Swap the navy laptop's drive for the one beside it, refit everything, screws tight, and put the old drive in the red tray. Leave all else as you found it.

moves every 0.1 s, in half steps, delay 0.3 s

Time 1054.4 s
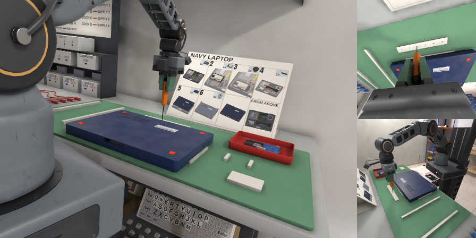C516 R495534456500600500587500451018e470463378

R500490500
R500486500
R500484500
R500488500
hold
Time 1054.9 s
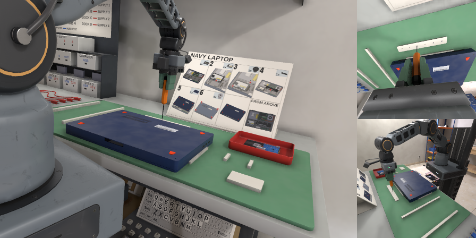C516 R495532457500600500587500451018e470463378

hold
hold
R487480498500498500500
R470464499500494500500
R437466498500488500500
R412480499500484500500
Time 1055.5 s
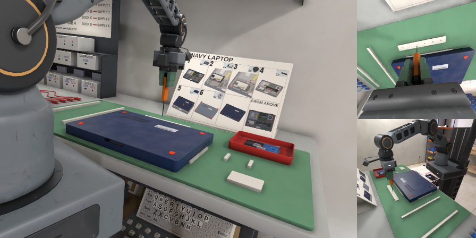C516 R495530456500600500587500451018e469461377

R398490497500484500500
R398492497500486500500
R409496498500486500500
R424500499500486500500
R446508498498488501500
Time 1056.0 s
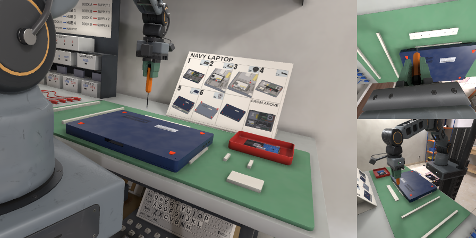C516 R475524456500600500592500462018e459454375

R468514500499488503500
R486512499
hold
hold
hold
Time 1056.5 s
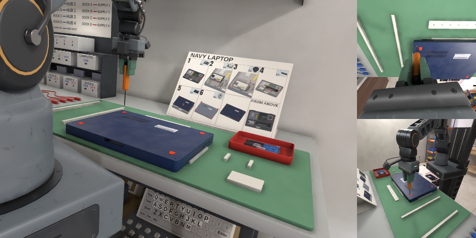C516 R460525456500600500596500472018e454453375

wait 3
R503504501
R503508501
R501510502
R500508500
R500506500
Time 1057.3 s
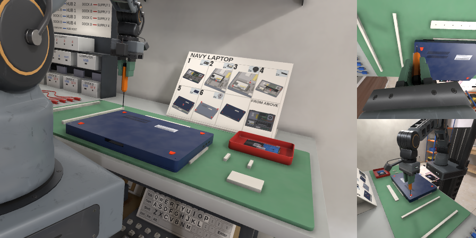C516 R460526456500600500596500473018e454453375

R500506500
hold
hold
hold
hold
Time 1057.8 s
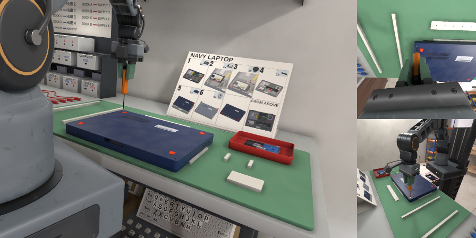C516 R460528456499600500596500473018e454454375

hold
hold
R499498498
hold
hold
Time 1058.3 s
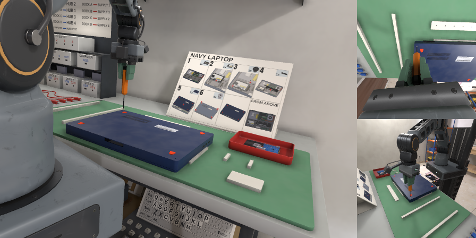C516 R460528456500600500596500473018e454454375

hold
R500502500
hold
R500504500
hold
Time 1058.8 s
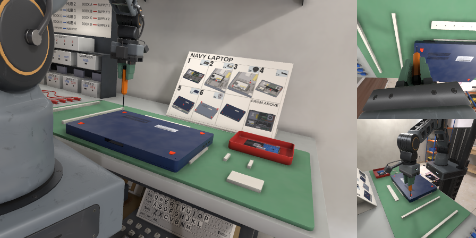C516 R459528456500600500596500473018e454454375

hold
R500500500
R500496500
R500494500
R502492499
R503496501
R501502502
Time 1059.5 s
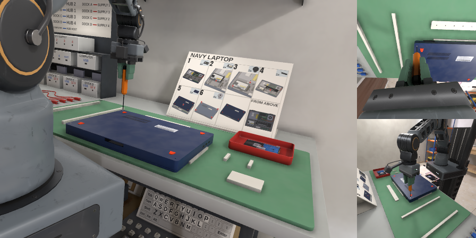C516 R459528456500600500596500473018e454454375

R500506500
R499506498
hold
hold
hold
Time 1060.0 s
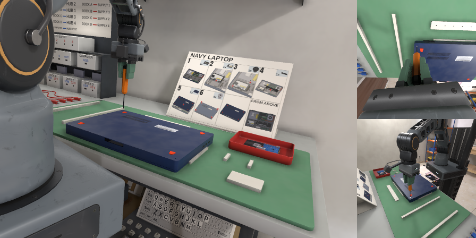C516 R460528456499600500596500473018e454454375

R500502500
hold
R500502500
hold
hold
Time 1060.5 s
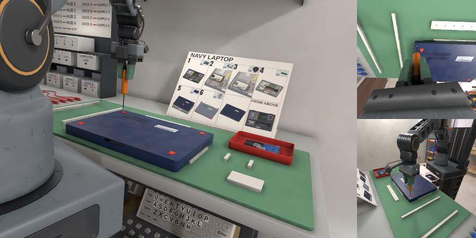C516 R460529456500600500596500473018e454454375

hold
R503500501
hold
hold
R500500500501500497500
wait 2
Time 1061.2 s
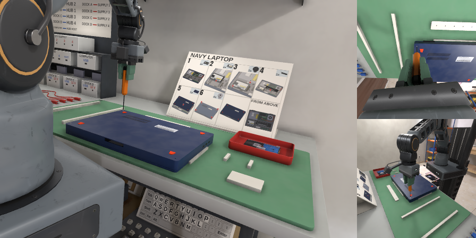C516 R460529456499600500596501473018e454454376

hold
hold
hold
R502502499500508500500
R503502498500550500500
R505504497500594500500
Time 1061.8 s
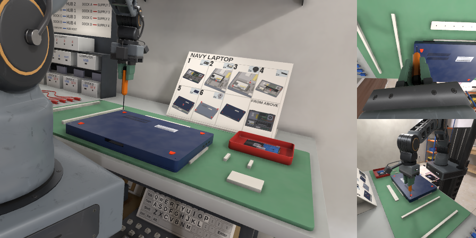C516 R460529456500600500596500473018e454454375

R507504496500618500500
R506506494500622500500
R504506495499624498500
R502506495499624498500
R502506495499624498500
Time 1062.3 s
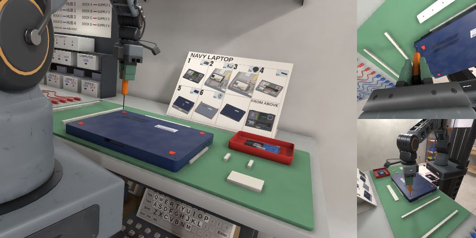C516 R461529455499600500549501413018e454453375

R501506493500624500500
R499506494500624500500
R497506495500622500500
R495506496499622498500
R495506498499624498500
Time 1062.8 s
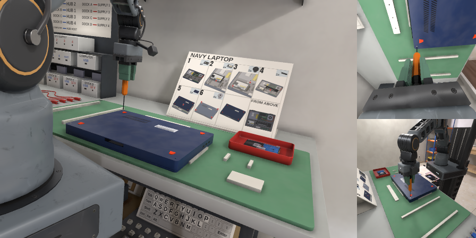C516 R461529453499600500442500419018e454452374

R495506498500624500500
R494506501500624500500
R494506501500624500500
R493506504500624500500
R496506505500622500500
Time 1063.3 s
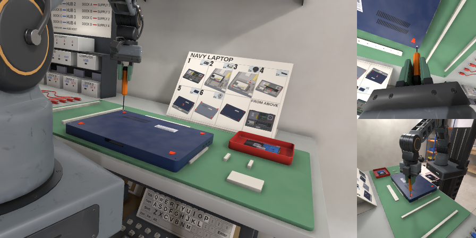C516 R459529453500600500401500516018e453451373

R497506506500622500500
R498506508500624500500
R499506507500624500500
R500506509500624500500
R502506508500624500500
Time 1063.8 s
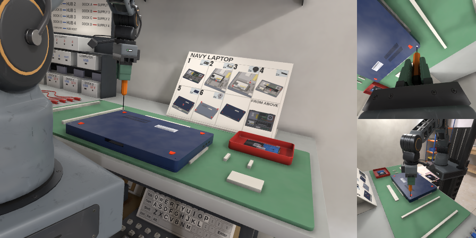C516 R458529454500600500472500596018e453452374

R504506507501624497500
R506506506502622499500
R507506505500622500500
R507506505500616500500
R504506503499574498500
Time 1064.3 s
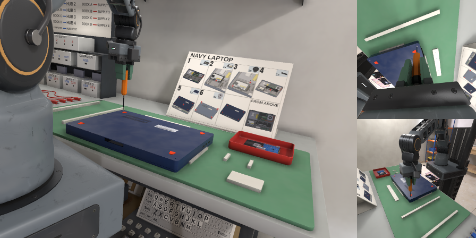C516 R458529455500600500566500575018e453453375

R503506501501528497500
hold
hold
R501498502500500500500
R501494502500492500500
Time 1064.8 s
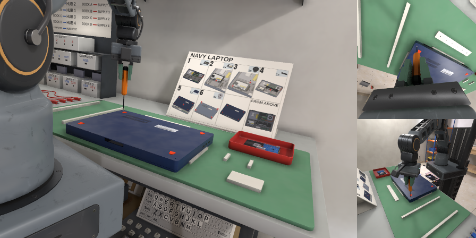C516 R459529456500600500598500518018e453454375

R497492499502450499500
R495494496502404499500
R494498494500382500500
R495500496500378500500
R497500495500378500500
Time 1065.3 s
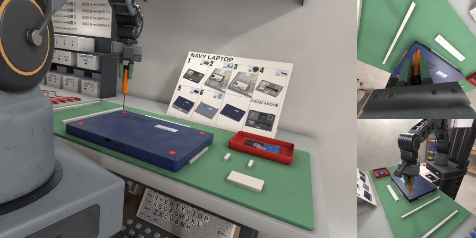C516 R458528456500600501586500550018e453453375

R498500492499378498500
R500500491499376498500
R501500493500376500500
R503500494500378500500
R506500494500378500500
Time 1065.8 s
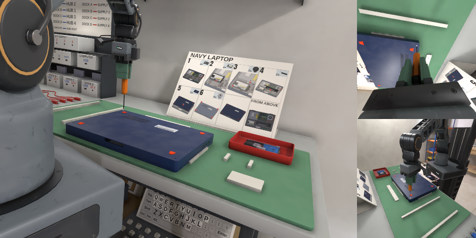C516 R458528454500600500493500600018e453452374

R506500494500378500500
R507498496500376500500
R506498499500376500500
R507500501499378498500
R507500501501378497500
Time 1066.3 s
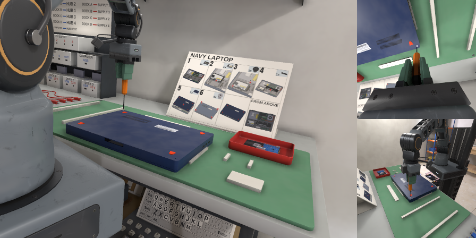C516 R459528453500600500412500547018e453451373

R506500503502376499500
R506500503500376500500
R506500506500378500500
R503500505500378500500
R501500506500376500500
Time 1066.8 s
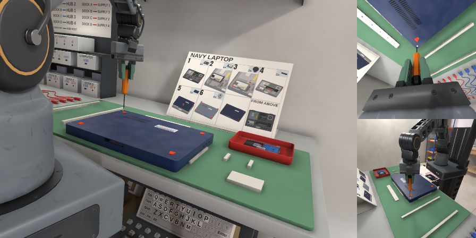C516 R461528453500600500426500432018e454451373

R499500507500376500500
R499500507502376499500
R497498506502378499500
R496498505502378499500
R494500506500376500500
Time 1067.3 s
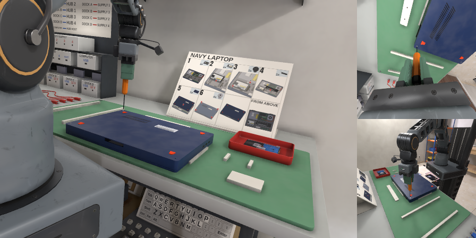C516 R461528455500600500529500404018e454453374

R495502503500384500500
R497504502500426500500
R500508500500480500500
R503508498500546500500
R505504497500596500500
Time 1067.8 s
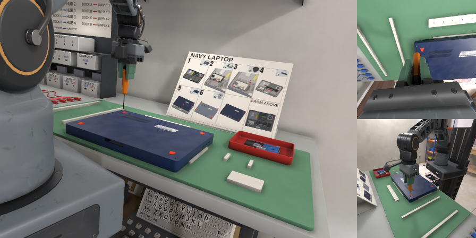C516 R460528456500600500596500471018e454454375

R507504496500618500500
R506506494500624500500
R503506494500626500500
R503506494500626500500
R502506495498624501500
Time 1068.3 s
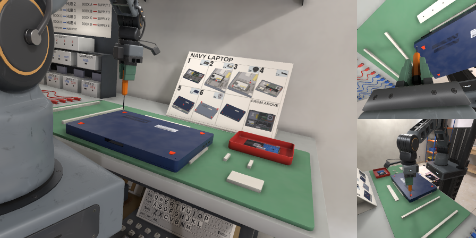C516 R461529455499600500549501413018e454453375

R499506494498624501500
R497506495500626500500
R497506495500626500500
R495506496500626500500
R495506498500626500500
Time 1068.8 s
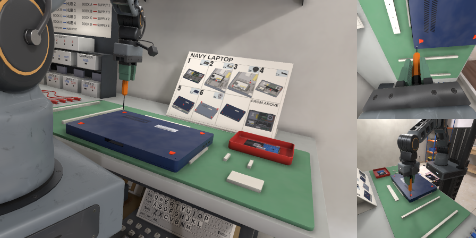C516 R461529453500600500443500418018e454452374

R495506498500626500500
R494506501500624500500
R495506503500624500500
R495506503500626500500
R496506505501626502500
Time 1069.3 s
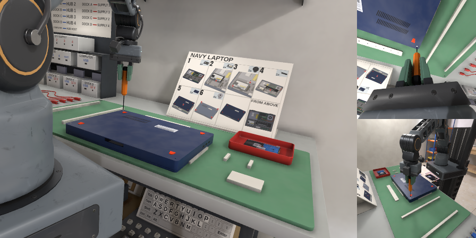C516 R459529453500600500401500516018e453451373

R497506506501626502500
R498506508500626500500
R499506507500626500500
R502506508500624500500
R502506508500624500500
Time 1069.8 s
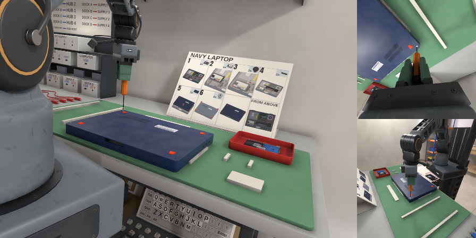C516 R458529454500600500472500596018e453452374

R504506507500626500500
R506506506502626499500
R507506505502626499500
R507506505500618500500
R506506503500576500500
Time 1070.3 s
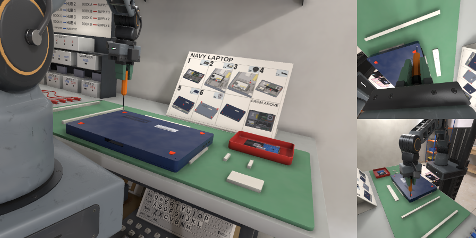C516 R458529456500600500574500567018e453454375

hold
hold
hold
R502498499
R500494500502494499500
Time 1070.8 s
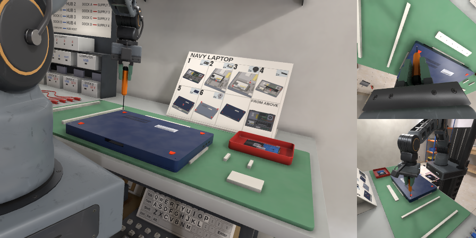C516 R459529456499600500598501518018e453454376

R497492499500452500500
R496496497499406498500
R495500496499382498500
R494500494500378500500
R496498493500378500500
R499498494500378500500
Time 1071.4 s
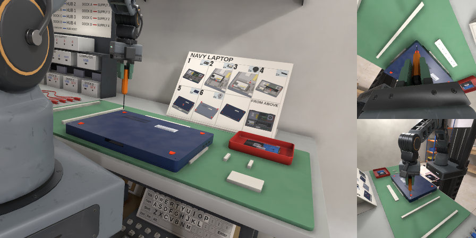C516 R458528456500600500573500568018e453453375

R501500493500378500500
R502500492500378500500
R503500494500376500500
R503500494500376500500
R506500494500378500500
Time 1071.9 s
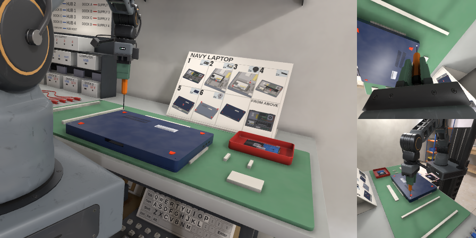C516 R458528454500600500483500598018e453452374

R507500496500378500500
R508498498500378500500
R507500501501378497500
R508500502502376499500
R506500503500376500500
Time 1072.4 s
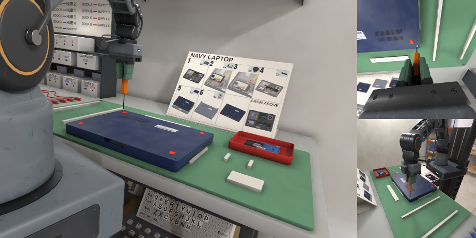C516 R459528453500600500401500516018e453451373

R506498503500378500500
R505500504500378500500
R503500505502376499500
R502500508502376499500
R499498507501376497500
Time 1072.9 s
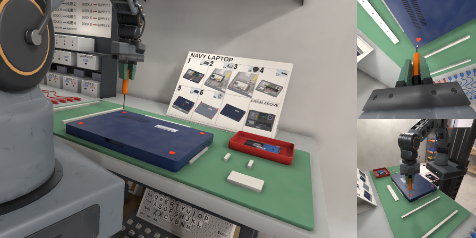C516 R461528454500600500442500418018e454451373

R498500505499378498500
R497500506500378500500
R497500506500378500500
R496500505500376500500
R495502503500384500500
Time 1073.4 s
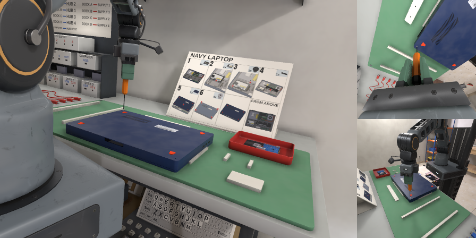C516 R461528455500600500538500408018e454453374

R497504502500426500500
R498506501500480500500
R502506499500546500500
R505504497501596502500
R506506494501620502500
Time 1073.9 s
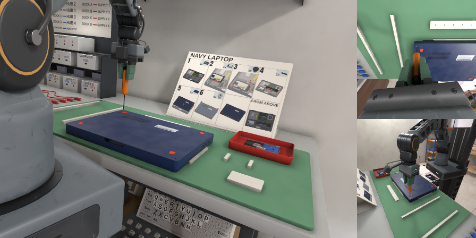C516 R460529456500600500595500470018e454454376

R506506494500624500500
R503506494500624500500
R503506494500624500500
R502506495500624500500
R500506496500624500500
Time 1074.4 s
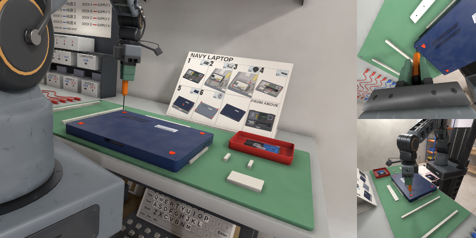C516 R461529455500600500537500407018e454453375

R497506495500624500500
R497506495500624500500
R495506496500624500500
R495506498498624501500
R495506498498624501500
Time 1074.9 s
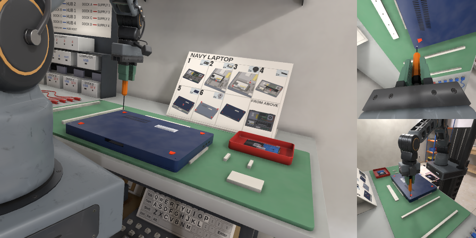C516 R460529453500600500425500434018e454451373

R494506501500626500500
R494506501500626500500
R495506503500624500500
R496506505500624500500
R497506506500624500500
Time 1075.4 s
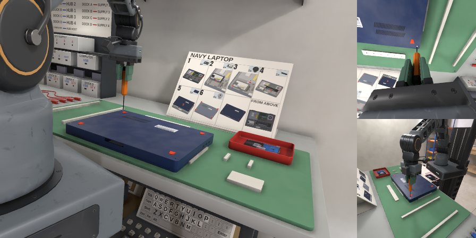C516 R459529453500600500408500539018e453451373

R499506507500624500500
R499506507500624500500
R501506506502624499500
R502506508502624499500
R504506507500624500500
